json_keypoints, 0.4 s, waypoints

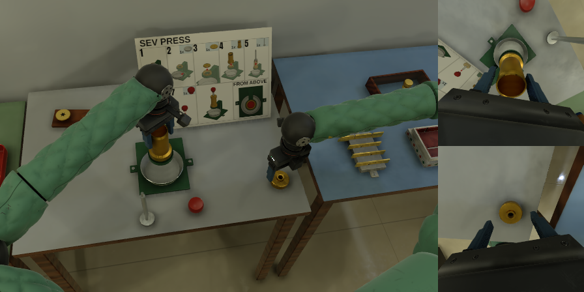R 544 -260 59, 0 0 -100, -4 -100 0, 80. L 744 39 184, 0 0 -100, -24 97 0, 63. Camera 139 275 1085, 46 -33 -82, -51 -86 6
{"right": {"points": [543.7, -259.7, 179.2, 545.4, -209.6, 59.3, 541.6, -309.7, 59.2]}, "left": {"points": [744.9, 38.5, 304.0, 734.7, 78.8, 184.1, 754.2, -1.4, 183.9]}}

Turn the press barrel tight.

{"right": {"points": [543.6, -260.0, 179.6, 545.3, -209.8, 59.6, 541.5, -309.9, 59.6]}, "left": {"points": [745.3, 40.0, 304.4, 707.4, 57.5, 184.6, 782.1, 22.5, 184.3]}}
